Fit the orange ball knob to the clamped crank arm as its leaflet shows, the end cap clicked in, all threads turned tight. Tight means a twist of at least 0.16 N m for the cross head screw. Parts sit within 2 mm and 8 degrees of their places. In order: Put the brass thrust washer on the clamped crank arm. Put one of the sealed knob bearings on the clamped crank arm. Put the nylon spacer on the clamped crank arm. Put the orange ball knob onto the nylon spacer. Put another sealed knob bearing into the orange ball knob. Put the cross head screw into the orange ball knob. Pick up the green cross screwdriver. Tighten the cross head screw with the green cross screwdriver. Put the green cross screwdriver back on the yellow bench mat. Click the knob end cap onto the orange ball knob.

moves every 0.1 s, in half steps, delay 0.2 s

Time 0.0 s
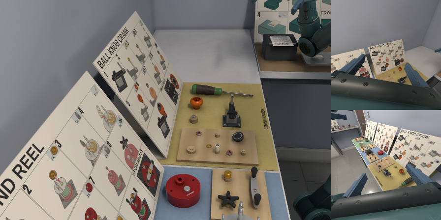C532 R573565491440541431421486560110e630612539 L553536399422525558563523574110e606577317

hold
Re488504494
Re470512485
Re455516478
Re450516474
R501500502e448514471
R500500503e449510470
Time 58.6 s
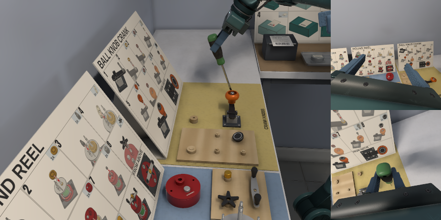C532 R531596494444582513523500597031e603568547 L549536358407525527533524591110e625579302

R487500502508500536500
R488502504508500536500
R490504502508500536500
R490506502509500533500
R493510500505500521500
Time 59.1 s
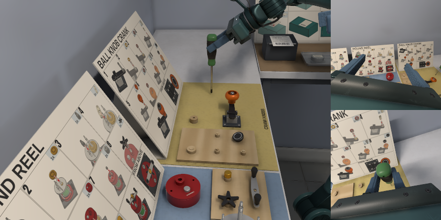C532 R528596495421558519523500597031e609568550 L549536358407525527533524591110e625579302

R497512500501500504500
R517516496495500486500
R533522491492500471500
R534522493491500462500
R525518494492500461500
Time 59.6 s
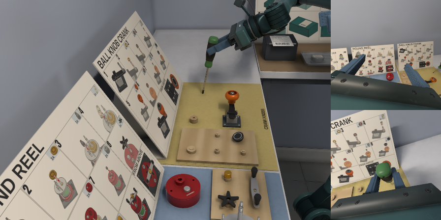C532 R529598495417552520524500597032e610569550 L549536358407525527533524591110e625579302

R517514496491500462500
R513512498491500462500
R509510499491500462500
R504506499492500461500
R500504500492500461500
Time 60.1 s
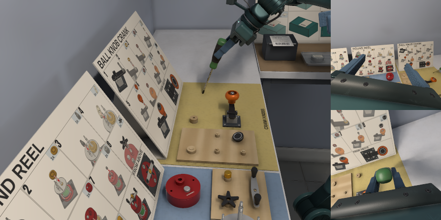C532 R535601493438577515524500597031e608568550 L549536358407525527533524591110e625579302

R497504502492500464500
R497502502492500464500
R492502503492500464500e462498478
R476498507492500464500
R462494509492500464500
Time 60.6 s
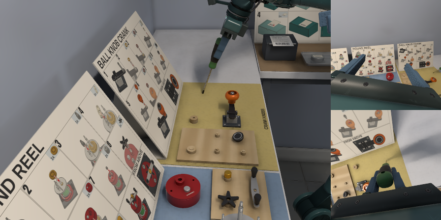C532 R535602493466594508524500597032e601570546 L549536358407525527533524591110e625579302

R458496510491500467500
R461498510493500473500
R471500508495500479500
R479502505497500485500
R488502504
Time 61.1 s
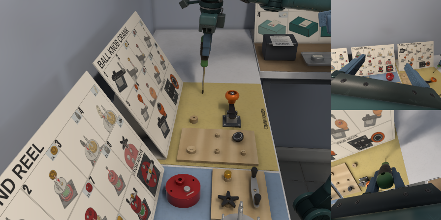C532 R526600495495600501524500597032e588570537 L549536358407525527533524591110e625579302

hold
hold
hold
R500488500500492500506e502482503
R500472500500484500500e498468501
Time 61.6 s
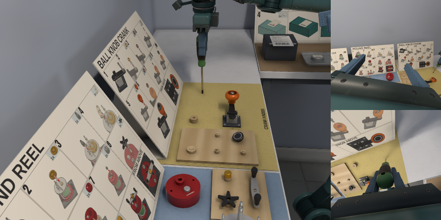C532 R524600496500600500523500597032e585569534 L549536358407525527533524591110e625579302

R499452498500474500500e496460498 Le502500499
R500440497500468500500e497456495
R504436492500466500500e499452496
R510438486500464500500e497454492
R517450471500464500500e500460493
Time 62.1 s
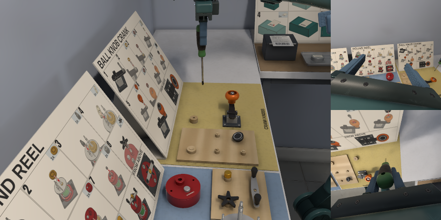C532 R524590496501600500503500600031e584562533 L548536358407525527533524591110e626579302

R525462458500464500500e500462493
R532480448500464500500e501470494
R534494444500464500500e498482494
R533500443498464501500e498482494
R534502444499466498500e497484492
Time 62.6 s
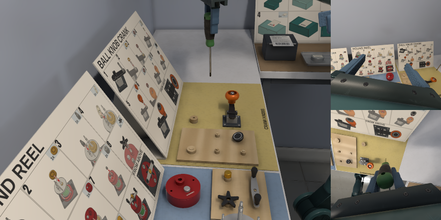C532 R530580486500600500471500596031e584551532 L549536358407525527533524591110e625579302

R534502447499468498500e492492489
R529502450500470500500e493494490
R519500465500478500500e494494492
R512500479500480500500e495496493
R506500491500458500500e495506496
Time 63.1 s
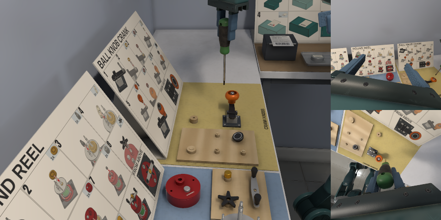C532 R538581472500600500444500583031e583548529 L549536358407525527533524591110e625579302

R502500496498430501500e497508500
R500500500498416501500
R500500500500414500500
R500498500500414500500
R499498498500418500500
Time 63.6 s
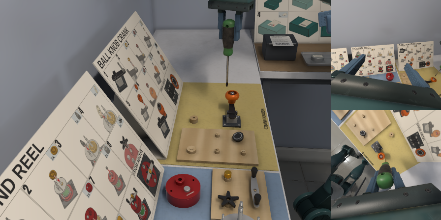C532 R539581470500600500410500544031e582549529 L549536358407525527533524591110e625579302

R498500501500448500500
R500500500500480500500
hold
hold
R505500494500500500500
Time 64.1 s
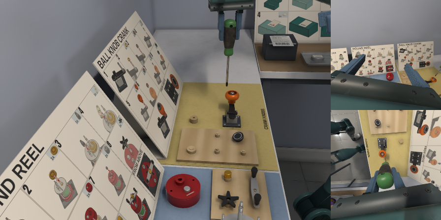C532 R539581470501600500400501498031e581550528 L549536358407525527533524591110e626579302

R510502486
R513504481
R512504479
R510504483
R508504487e500492497
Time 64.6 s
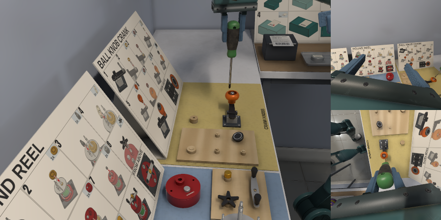C532 R541581467500600500400500498031e581550528 L549536358407525527533524591110e626579302

R505506494
R503508498
R500508500
R500508500
R500506500
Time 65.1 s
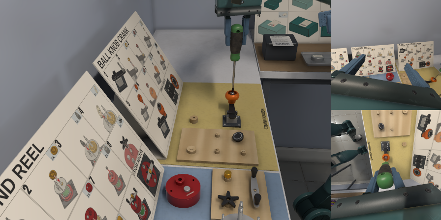C532 R543583465500600500400500498031e581550527 L549536358407525527533524591110e625579302

R500506500500506500500
R500508500502542499500
R500508500500580497500
R501506502500598497500
R501506502499604498500
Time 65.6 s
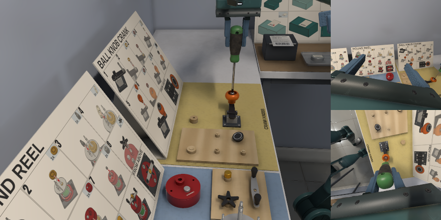C532 R543583465500600500402500517031e581550527 L549536358407525527533524591110e625579302

R501506502500604497500
R500506500500604497500e503490500
R500506500500606497500
R501506502500606497500
R501506502500606497500
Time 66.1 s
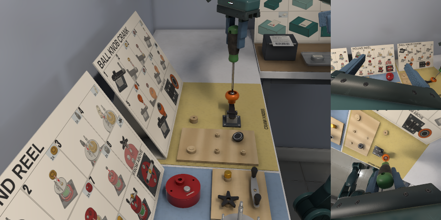C532 R543583465500600500454500589031e581549527 L549536358407525527533524591110e625579302

R501506502500604497500
R502506499500604497500
R502506499500604497500e503490500
R502506499500604497500
R500506500500606497500
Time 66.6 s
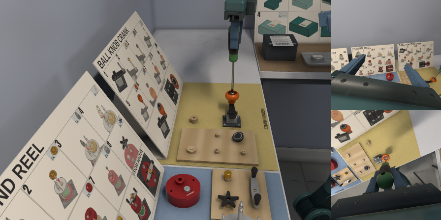C532 R543584465500600500545500589031e582547528 L549536358407525527533524591110e625579302

R500506500500604497500
R500506500499604498500
R502506499499604498500e506488501
R502506499499598498500
R500506500500562497500
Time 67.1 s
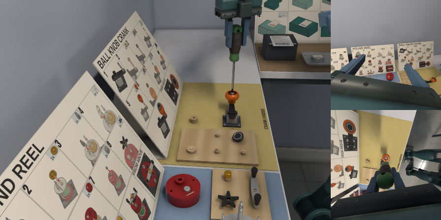C532 R543584465499600500599501516031e583545528 L549536358407525527533524591110e626579302

R500506500500524497500
hold
R501506502499502498500
hold
hold
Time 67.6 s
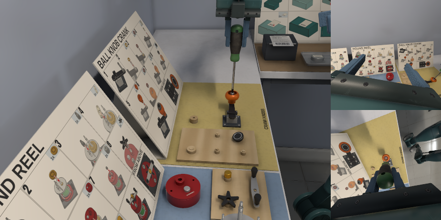C532 R543584465499600500598501479031e583543528 L549536358407525527533524591110e625579302

R499498498500484497500
R497490500500462497500
R497488500500430500500
R499494498498402501500
R500500500498390501500
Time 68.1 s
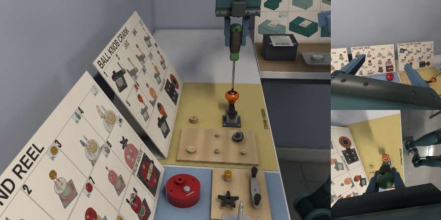C532 R543582465501600500600499497031e583543527 L548536358407525527533524591110e625579302

R500500500501388502500e497506500
R500500500501386502500
R500498500500384503500
R500500500498386501500
R500500500500386500500e497506500
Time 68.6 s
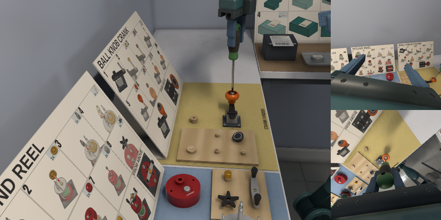C532 R543582465500600500556500583031e582546527 L549536358407525527533524591110e625579302

R500500500501386502500
R500500500500386503500
R500500500498386501500
R500498500500386500500e499502498
R502500499500384500500
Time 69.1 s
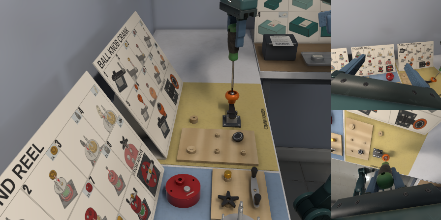C532 R543582465500600500458500591031e581548527 L549536358407525527533524591110e626579302

R502498499501386502500
R500500500501386502500
R500500500500386500500
R500500500500386500500e504492502
R500500500498386501500
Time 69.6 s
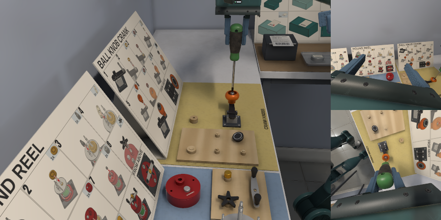C532 R543582465500600500400500509031e580550527 L549536358407525527533524591110e625579302

R501498502498386501500e504492502
R501500502500386500500
R500500500500386500500
R500500500500390500500
R498502501500416500500
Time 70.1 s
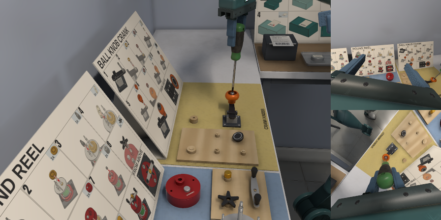C532 R543582465500600500441500419031e581549527 L549536358407525527533524591110e625579302

R500506500501446502500
R500508500501474502500
R500508500500498500500
R500506500499544498500e504492502
R500504500500586500500
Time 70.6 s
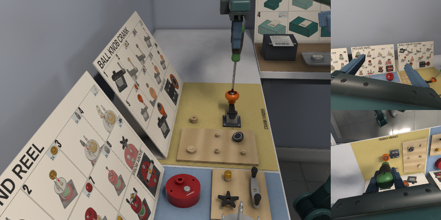C532 R543583465500600500492500400031e580552527 L549536358407525527533524591110e625579302

R500502500502608499500
R500502500500612497500
R500502500499612498500
R500502500500612500500
R500502500500612500500e504490502
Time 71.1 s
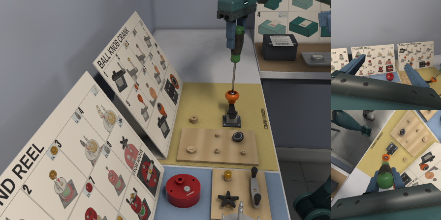C532 R543584465500600500422500437031e580550527 L549536358407525527533524591110e625579302

R500502500500612500500
R500502500500612500500
R499502498499612498500
R499502498499612498500e503490500
R499502498500610500500
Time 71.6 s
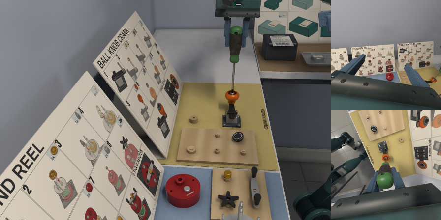C532 R543584465500600500405500532031e581548527 L549536358407525527533524591110e625579302

R500502500500610500500
R500502500499612498500
R499502498499612498500e506488501
R499502498500612500500
R499502498500612500500
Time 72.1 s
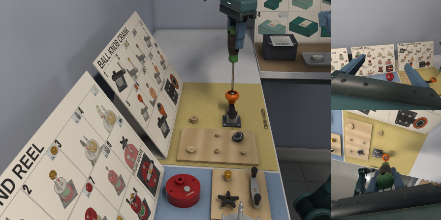C532 R543584465500600500477500597031e582546527 L549536358407525527533524591110e626579302

R500502500500610500500
R500502500499610498500
R500502500499610498500
R499504498500612500500e506486501
R499504498500612500500
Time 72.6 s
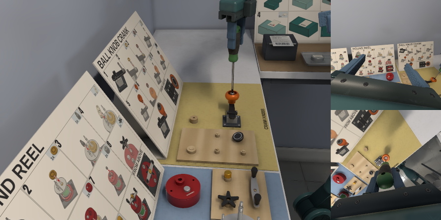C532 R543584465500600500570500571031e583544527 L549536358407525527533524591110e625579302

R500504500500612500500
R498504501499604498500
R498502501499566498500
hold
R500502500500504500500
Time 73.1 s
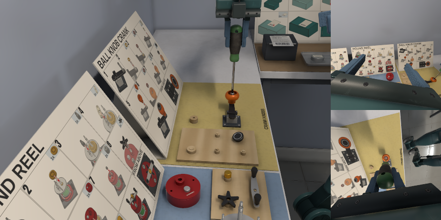C532 R543584465500600500599500483031e584541527 L549536358407525527533524591110e625579302

hold
hold
R500496500500482500500
R500490500500462500500
R500490500500430500500
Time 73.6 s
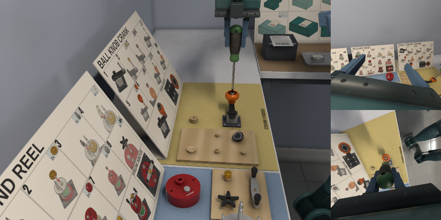C532 R543584465500600500598500479031e584541527 L549536358407525527533524591110e625579302

R499494498498402501500e499500498
R499498498500390503500
R500498500500386503500
R500500500501386502500
R500500500500386500500
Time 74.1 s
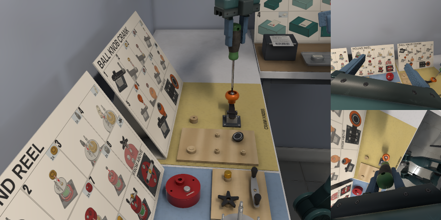C532 R543582465500600500585500553031e583542527 L549536358407525527533524591110e625579302

R500500500500386500500
R500500500498386501500e498506501
R500500500498386501500
R502500499500386503500
R500500500501384502500
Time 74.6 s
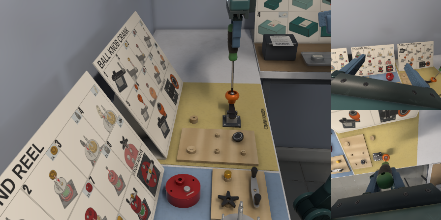C532 R542582465500600499498501600031e582545527 L549536358407525527533524591110e625579302

R500498500501384502500
R500500500500386500500e499502498
R501500502500386500500
R501500502500386500500
R500498500498384501500
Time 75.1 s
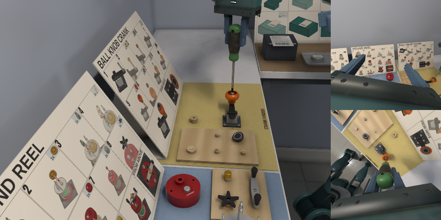C532 R543583465500600500413500549031e581547527 L549536358407525527533524591110e625579302

R500500500498384501500
R500500500500386500500e497506500
R500500500501386502500
R500498500501386502500
R501500502500386500500
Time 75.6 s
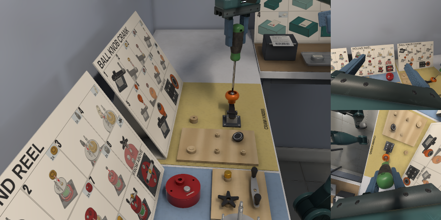C532 R543582465501600500413500450031e581549527 L549536358407525527533524591110e625579302

R500500500500392500500e503492500
R500502500500416500500
R500504500500446500500e505492504
R500510500500474500500
R500508500500498500500
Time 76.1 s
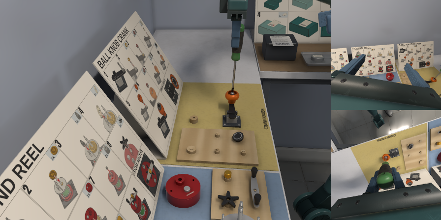C532 R543583465500600500485500401031e580549527 L549536358407525527533524591110e625579302

R500504500500544500500
R500502500500586500500
R500502500500606500500
R500502500499610498500e504490502
R500502500499612498500
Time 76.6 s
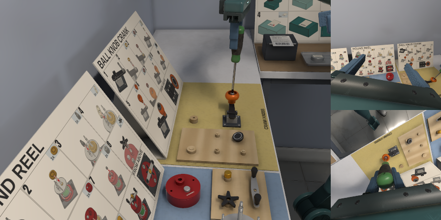C532 R543584465500600500453500412031e581549527 L549536358407525527533524591110e625579302

R500502500502612499500
R500502500502610499500
R500502500499610498500e506488501
R500502500499612498500
R499502498500612500500
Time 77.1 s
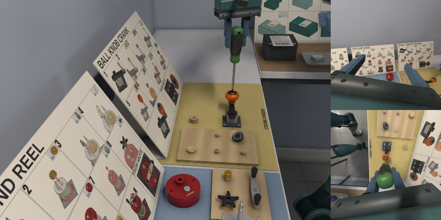C532 R543584465500600500400500492031e581547527 L549536358407525527533524591110e626579302

R500502497502612499500
R499502498499612498500
R500502500499612498500
R500502500499610498500e506486501
R499502498500610500500
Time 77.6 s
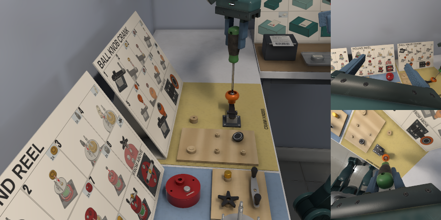C532 R543584465500600500441500581031e582545527 L549536358407525527533524591110e625579302

R500502497500612500500
R499502498500612500500
R499502498499610498500
R500502500499610498500
R500502500500610500500e507488503
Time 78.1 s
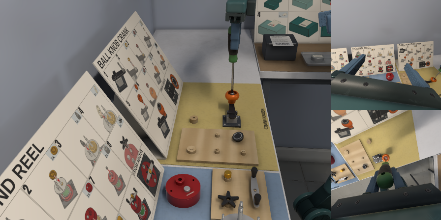C532 R543584465500600500537500593031e583542527 L549536358407525527533524591110e625579302

R500502500500612500500
R499502498500612500500
R499504498500612500500
R500504500499604498500e506490501
R500504500499566498500
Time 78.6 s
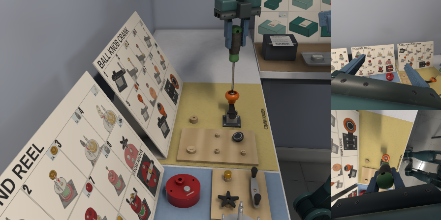C532 R543584465500600500598500518031e584540527 L549536358407525527533524591110e626579302

R500502500500526500500
hold
hold
R498496501499482498500
R498490501500462500500
